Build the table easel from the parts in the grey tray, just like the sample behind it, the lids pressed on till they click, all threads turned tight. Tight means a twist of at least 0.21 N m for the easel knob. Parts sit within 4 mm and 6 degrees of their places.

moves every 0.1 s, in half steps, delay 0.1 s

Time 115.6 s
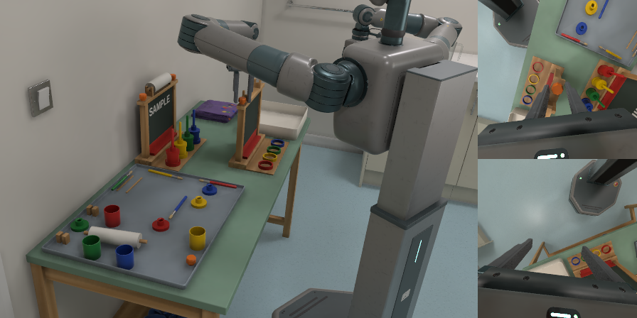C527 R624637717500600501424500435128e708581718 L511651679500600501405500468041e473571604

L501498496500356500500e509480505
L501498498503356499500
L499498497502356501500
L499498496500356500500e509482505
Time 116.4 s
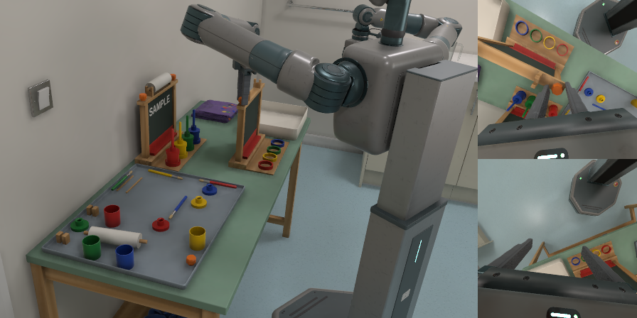C527 R624637717500600500424500435128e708582718 L511651679499600500537500407041e475564605

hold
hold
L501498498500508500500
L501498498500548500500
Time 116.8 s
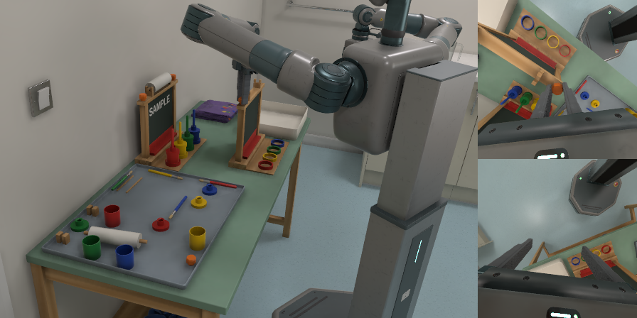C527 R624637717500600501424500435128e708582718 L511651679499600499544500410028e475564605

L501498498500592500500e496516501
L499498497501628498500
L499498497501640498500e492520497
L499498497501644498500
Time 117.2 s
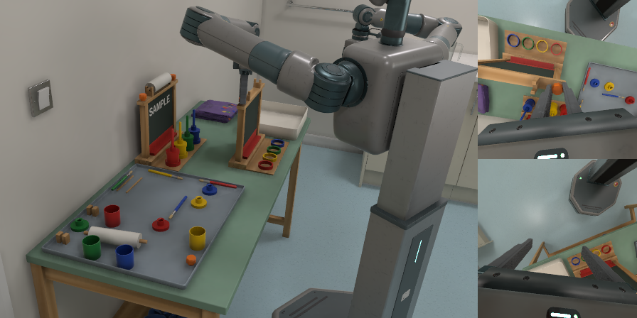C527 R624637717500600500424500435128e708581718 L511651679499600500494500400028e475566605

L501498496501644498500
L501498496500646500500e494526500
L501500496500646500500
L501500496500646500500e497516501
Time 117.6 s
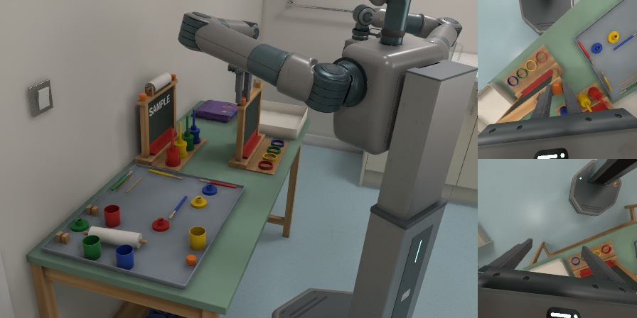C527 R624637717500600500424500435128e708581718 L511651679499600501421500439028e473570604

L501498496501644498500
L501498496501644498500
L501498496500644500500e499520504
L501500496500646500500
